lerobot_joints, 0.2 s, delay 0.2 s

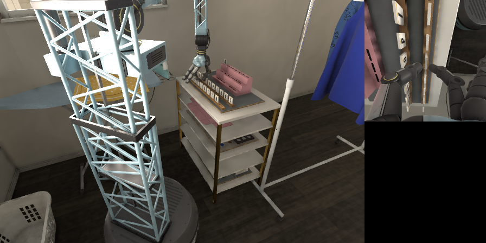R joints 15 64 12 96 -29 23 -119, 730 -67 96, 0 0 -100, -73 69 0, 15, tips 0 -20 176, 30 124 157, 0 18 178, -30 124 157. Torso joints 757. Base. Camera -605 -570 709, 73 37 -57, 43 -90 -4
{"j1.pos": 14.9, "j2.pos": 63.7, "j3.pos": 12.3, "j4.pos": 95.8, "j5.pos": -28.8, "j6.pos": 23.4, "j7.pos": -119.4, "grip.pos": 10, "thumb_x.pos": 0.0, "thumb_y.pos": -20.0, "thumb_z.pos": 175.7, "index_x.pos": 30.3, "index_y.pos": 124.3, "index_z.pos": 157.2, "middle_x.pos": 0.0, "middle_y.pos": 18.0, "middle_z.pos": 177.9, "ring_x.pos": -30.3, "ring_y.pos": 124.4, "ring_z.pos": 157.3, "t1.pos": 757.0, "forward.pos": 0.0, "left.pos": 0.0, "turn_left.pos": 0.0}

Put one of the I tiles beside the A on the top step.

{"j1.pos": 14.7, "j2.pos": 64.1, "j3.pos": 12.0, "j4.pos": 95.5, "j5.pos": -28.1, "j6.pos": 23.5, "j7.pos": -120.0, "grip.pos": 10, "thumb_x.pos": 0.0, "thumb_y.pos": -20.0, "thumb_z.pos": 175.3, "index_x.pos": 30.3, "index_y.pos": 123.8, "index_z.pos": 157.7, "middle_x.pos": 0.0, "middle_y.pos": 18.1, "middle_z.pos": 177.8, "ring_x.pos": -30.3, "ring_y.pos": 123.5, "ring_z.pos": 157.3, "t1.pos": 757.2, "forward.pos": 0.0, "left.pos": 0.0, "turn_left.pos": 0.0}
